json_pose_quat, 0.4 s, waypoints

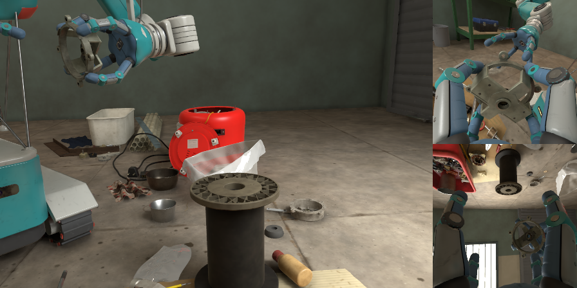R 435 -16 418, 50 68 -54, -32 72 61, 126, tips 0 -73 123, 72 0 123, 0 72 123, -72 0 123. L 451 106 434, -4 -99 -14, -59 -9 80, 78, tips 0 44 123, 47 0 123, 0 -47 123, -45 0 122. Camera 989 -177 413, -65 72 -23, 75 66 -3
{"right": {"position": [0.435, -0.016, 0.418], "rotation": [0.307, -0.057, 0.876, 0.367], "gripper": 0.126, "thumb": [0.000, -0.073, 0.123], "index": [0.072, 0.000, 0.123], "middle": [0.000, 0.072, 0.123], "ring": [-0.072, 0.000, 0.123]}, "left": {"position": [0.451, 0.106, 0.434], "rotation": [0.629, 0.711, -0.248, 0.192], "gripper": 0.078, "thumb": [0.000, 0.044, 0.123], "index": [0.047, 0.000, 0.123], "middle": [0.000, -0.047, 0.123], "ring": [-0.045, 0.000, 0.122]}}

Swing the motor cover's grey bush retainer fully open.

{"right": {"position": [0.455, 0.015, 0.418], "rotation": [0.495, 0.011, 0.794, 0.353]}, "left": {"gripper": 0.064, "thumb": [0.000, 0.007, 0.108], "index": [-0.007, 0.000, 0.097], "middle": [-0.002, 0.007, 0.098], "ring": [0.007, 0.000, 0.096]}}
